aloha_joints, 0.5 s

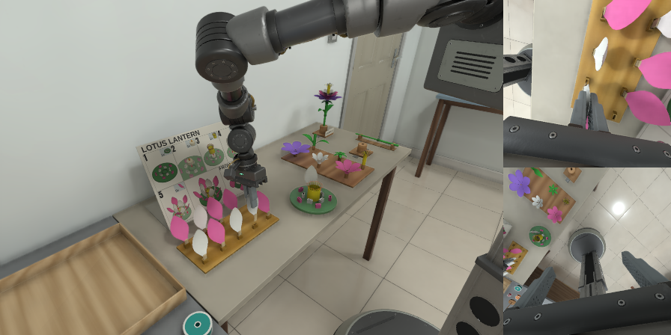R joints 138 28 -94 133 -71 43 -147, 341 -157 613, 0 0 -100, -20 -98 0, 110. L joints 65 58 -115 87 -50 -2 54, 361 468 94, -17 -8 -98, 88 43 -19, 5. Torso joints 927. Base. Camera -318 726 623, 82 -31 -49, -35 -94 0
[1.141, 1.013, -2.008, 1.516, -0.867, -0.032, 0.941, 0.05, 2.410, 0.483, -1.636, 2.328, -1.243, 0.757, -2.562, 1.00, 0.927, 0.000, 0.000, 0.000]

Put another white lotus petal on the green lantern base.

[1.167, 0.908, -1.885, 1.641, -0.984, -0.106, 1.372, 0.00, 2.411, 0.483, -1.636, 2.329, -1.243, 0.757, -2.561, 1.00, 0.927, 0.000, 0.000, 0.000]
